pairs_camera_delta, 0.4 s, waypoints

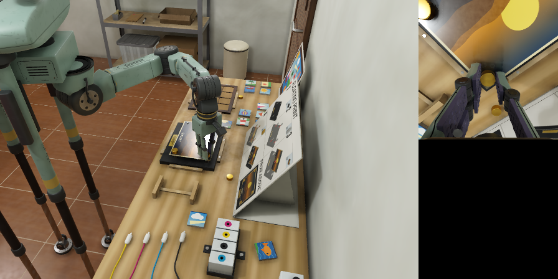R -9 40 1070, -1 78 62, 79 -38 49, 20. Base. Camera 757, 1 -78 -62

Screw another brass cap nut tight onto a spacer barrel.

position x=+0 y=+0 z=+0 rotation rx=+0.4 ry=-32.5 rz=-25.8 grip=+10 | base forward=+0 left=+0 turn_left=+0.0
